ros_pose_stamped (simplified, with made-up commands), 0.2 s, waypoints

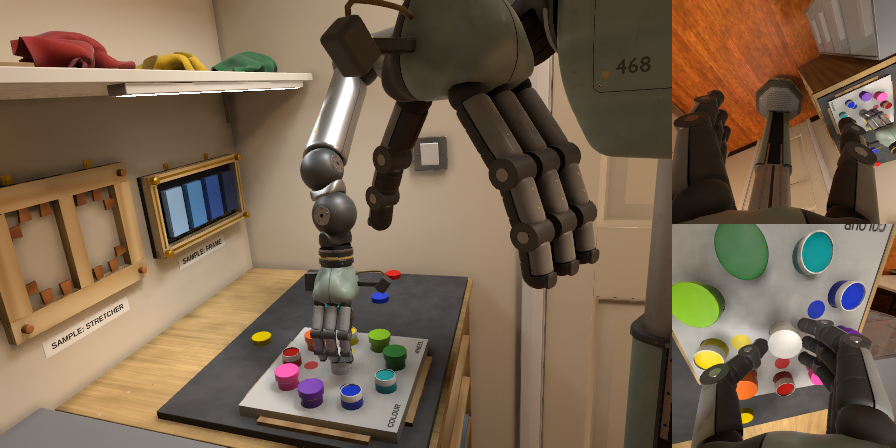R 319 -419 936, 15 12 -98, 79 58 19, 38, tips 0 -27 145, 23 24 146, 0 28 147, -23 24 146. L 484 -24 1264, 0 0 -100, 0 -100 0, 126, tips 0 76 145, 23 -74 147, 0 -74 147, -23 -74 147. Base. Camera 724 174 1357, -56 -79 -27, -80 60 -9
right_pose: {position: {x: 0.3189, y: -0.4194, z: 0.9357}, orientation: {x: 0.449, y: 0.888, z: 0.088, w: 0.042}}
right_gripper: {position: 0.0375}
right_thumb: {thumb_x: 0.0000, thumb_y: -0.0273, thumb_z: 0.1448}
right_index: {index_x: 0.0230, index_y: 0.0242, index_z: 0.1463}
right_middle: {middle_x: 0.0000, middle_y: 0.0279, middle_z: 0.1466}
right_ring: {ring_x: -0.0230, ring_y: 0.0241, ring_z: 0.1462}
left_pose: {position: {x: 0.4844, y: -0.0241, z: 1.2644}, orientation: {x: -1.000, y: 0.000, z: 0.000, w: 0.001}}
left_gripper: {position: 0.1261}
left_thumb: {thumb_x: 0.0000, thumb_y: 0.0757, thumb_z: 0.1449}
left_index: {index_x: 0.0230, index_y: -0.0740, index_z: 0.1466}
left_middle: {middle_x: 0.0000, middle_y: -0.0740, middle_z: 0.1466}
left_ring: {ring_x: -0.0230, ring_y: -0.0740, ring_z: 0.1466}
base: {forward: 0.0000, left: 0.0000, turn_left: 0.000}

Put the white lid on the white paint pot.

right_pose: {position: {x: 0.3224, y: -0.4170, z: 0.9321}, orientation: {x: 0.451, y: 0.890, z: 0.057, w: 0.026}}
right_gripper: {position: 0.0225}
right_thumb: {thumb_x: 0.0000, thumb_y: -0.0235, thumb_z: 0.1438}
right_index: {index_x: 0.0230, index_y: 0.0232, index_z: 0.1463}
right_middle: {middle_x: 0.0000, middle_y: 0.0238, middle_z: 0.1458}
right_ring: {ring_x: -0.0230, ring_y: 0.0238, ring_z: 0.1461}
left_pose: {position: {x: 0.4853, y: -0.0237, z: 1.2638}, orientation: {x: -1.000, y: 0.000, z: 0.000, w: 0.001}}
base: {forward: 0.0001, left: 0.0000, turn_left: 0.000}
